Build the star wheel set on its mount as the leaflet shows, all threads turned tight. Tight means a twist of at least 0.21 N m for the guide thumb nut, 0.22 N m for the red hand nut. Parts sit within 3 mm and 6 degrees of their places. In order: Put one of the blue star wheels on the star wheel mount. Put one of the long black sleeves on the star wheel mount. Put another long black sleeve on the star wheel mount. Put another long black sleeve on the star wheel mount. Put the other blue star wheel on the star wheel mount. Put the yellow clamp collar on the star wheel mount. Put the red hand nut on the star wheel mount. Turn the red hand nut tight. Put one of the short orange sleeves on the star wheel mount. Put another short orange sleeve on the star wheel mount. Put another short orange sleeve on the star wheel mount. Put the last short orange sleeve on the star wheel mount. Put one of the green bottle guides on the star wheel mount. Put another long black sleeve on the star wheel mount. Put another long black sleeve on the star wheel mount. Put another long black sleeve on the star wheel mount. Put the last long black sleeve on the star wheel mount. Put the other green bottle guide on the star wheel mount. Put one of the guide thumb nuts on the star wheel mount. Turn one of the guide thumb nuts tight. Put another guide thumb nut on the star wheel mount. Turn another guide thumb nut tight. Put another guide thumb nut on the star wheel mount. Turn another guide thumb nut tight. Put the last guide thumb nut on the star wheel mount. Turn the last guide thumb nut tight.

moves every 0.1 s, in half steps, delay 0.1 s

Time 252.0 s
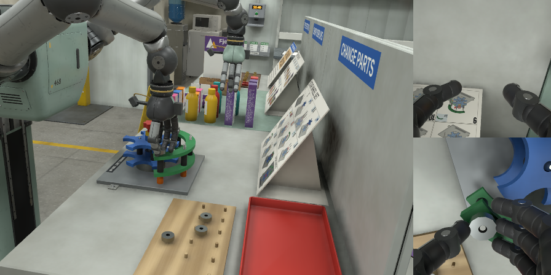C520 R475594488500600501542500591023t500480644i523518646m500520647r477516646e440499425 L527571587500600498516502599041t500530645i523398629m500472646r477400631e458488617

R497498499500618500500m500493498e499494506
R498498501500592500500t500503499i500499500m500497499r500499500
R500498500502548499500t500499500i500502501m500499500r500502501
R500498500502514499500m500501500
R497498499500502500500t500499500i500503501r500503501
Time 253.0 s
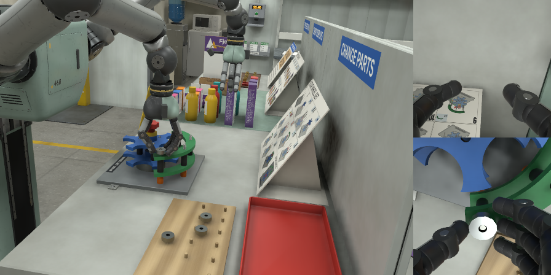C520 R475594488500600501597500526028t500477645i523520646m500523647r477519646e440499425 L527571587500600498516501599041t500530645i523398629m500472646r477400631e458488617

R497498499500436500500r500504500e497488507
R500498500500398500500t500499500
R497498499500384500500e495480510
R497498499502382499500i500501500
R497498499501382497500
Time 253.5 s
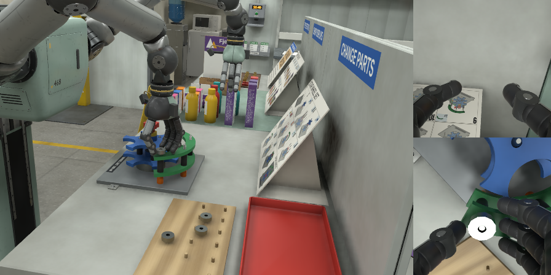C520 R475594488499600501561500579032t500475645i523523646m500525647r477524646e439495427 L527571587500600498516501599041t500530645i523398629m500472646r477400631e458488617

R497500499499382498500e496482512
R497500499500382500500
R497498499500384500500e494482513
R500498500499382498500
R497500499499382498500e495482515
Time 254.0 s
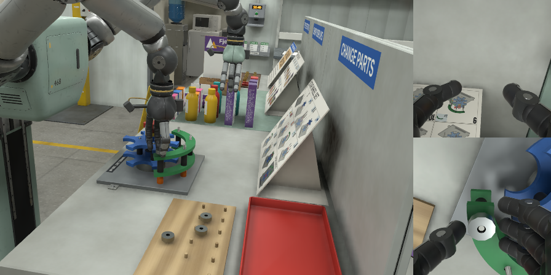C520 R475594488500600501457499590032t500474645i523524647m500524647r477524646e437491429 L527571587500600498516502599041t500530645i523398629m500472646r477400631e458488617

R497500499500382500500
R497498499500382500500e492480514
R497498499502384499500
R497498499502382499500e492480517
R497498499499382498500
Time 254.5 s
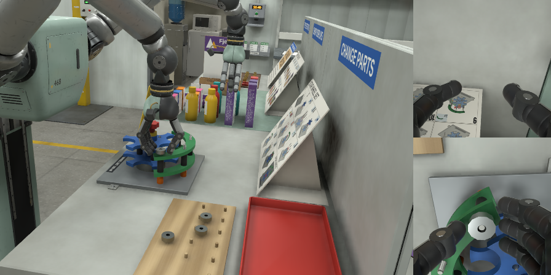C520 R475594488500600501400500501032t500474645i523524647m500524647r477524646e435486433 L527571587500600498516502599041t500530645i523398629m500472646r477400631e458488617

R497498499499380498500e501498506
R497498499500384500500
R499500498502384499500t500502500i500497500m500496499r500498500
R499498498502384499500t500505500i500495500m500494499r500496500e503504498
R497498499499382498500
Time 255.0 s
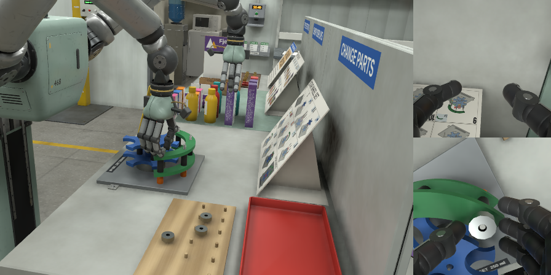C520 R475594488500600501454500411031t500475645i523524646m500524647r477524646e434483435 L527571587500600498516502599041t500530645i523398629m500472646r477400631e458488617

R497500499499380498500t500504500i500496500r500496500e506506499
R497500499500400500500t500502499i500500499m500499500r500501500
R497498499500448500500t500505498i500499499m500497499r500499499
R498498501502506499500t500508497i500497499m500495499r500497499
R497498499502562499500t500505498i500498500m500497499r500498500
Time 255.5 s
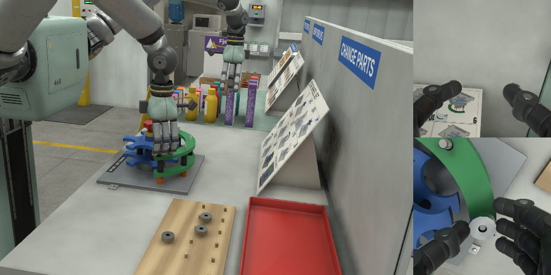C520 R475594488500600500540500408024t500479644i523519646m500521646r477520646e434483435 L527571587500600498516502599041t500530645i523398629m500472646r477400631e458488617

R499498498500598500500t500502499i500499500m500496499
R499498498500612500500t500502500m500495499
R499498498500618500500t500504499i500499500r500499500
R496500498501618502500t500505499m500495499
R496500498501620502500t500506498i500498499m500494498r500498499e509520492
